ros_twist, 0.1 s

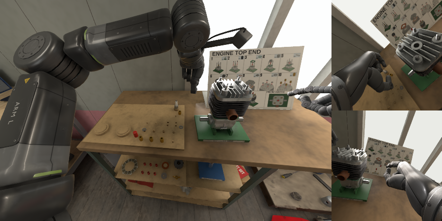R 528 -192 179, 29 49 -82, 92 9 38, 0, tips 33 78 94, 29 110 121, 5 40 64, -10 38 59, -22 37 55. L 540 105 202, 1 0 -100, -100 -9 -1, 18, tips 17 -24 107, 17 -69 108, 7 -44 74, -10 -40 66, -21 -39 59. Base. Head 25 30. Camera 168 38 411, 68 37 -64, 41 -91 -8

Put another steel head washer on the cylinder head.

right_twist: {linear: {x: 0.000, y: 0.000, z: 0.000}, angular: {x: 0.00, y: 0.00, z: 0.00}}
right_gripper: {position: 0.000}
right_thumb: {thumb_x: 0.000, thumb_y: 0.000, thumb_z: 0.000}
right_index: {index_x: 0.000, index_y: 0.000, index_z: 0.000}
right_middle: {middle_x: 0.000, middle_y: 0.000, middle_z: 0.000}
right_ring: {ring_x: 0.000, ring_y: 0.000, ring_z: 0.000}
right_little: {little_x: 0.000, little_y: 0.000, little_z: 0.000}
left_twist: {linear: {x: -0.089, y: 0.138, z: -0.158}, angular: {x: 0.00, y: -0.04, z: 0.17}}
left_gripper: {position: 0.018}
left_thumb: {thumb_x: 0.000, thumb_y: 0.000, thumb_z: 0.000}
left_index: {index_x: 0.000, index_y: 0.000, index_z: 0.000}
left_middle: {middle_x: 0.000, middle_y: 0.000, middle_z: 0.000}
left_ring: {ring_x: 0.000, ring_y: 0.000, ring_z: 0.000}
left_little: {little_x: 0.000, little_y: 0.000, little_z: 0.000}
cmd_vel: {linear: {x: 0.000, y: 0.000}, angular: {z: 0.00}}
head: {pan: 0.00, tilt: 0.00}
